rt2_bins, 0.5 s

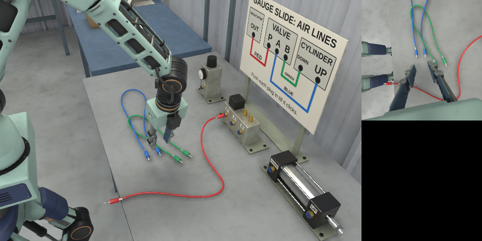R 448 -6 118, -6 29 -96, 98 19 -1, 40. Base. Camera 255 -661 760, 29 71 -64, 93 -37 0

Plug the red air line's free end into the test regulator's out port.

0 85 108 127 131 127 201 181 128 128 128
